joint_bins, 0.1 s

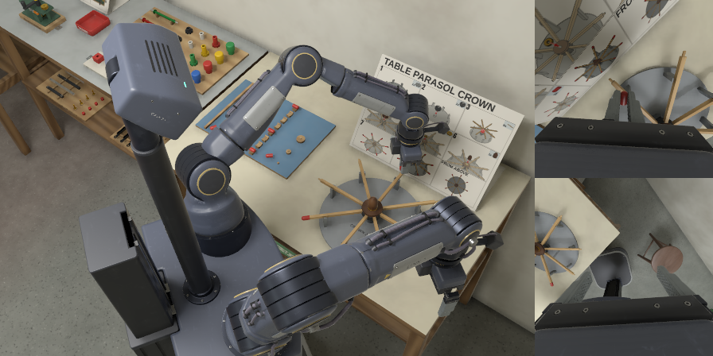R joints 1 7 6 100 -21 75 19, 404 -262 331, 0 0 -100, -15 -99 0, 110. L joints 8 61 23 67 -45 64 10, 603 168 96, 0 0 -100, -30 -95 0, 11. Torso joints 588. Base. Camera 3 -648 1364, 15 59 -80, 94 -34 -8

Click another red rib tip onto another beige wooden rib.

128 128 128 128 128 128 128 255 117 141 127 107 130 135 131 1 128 128 128 128
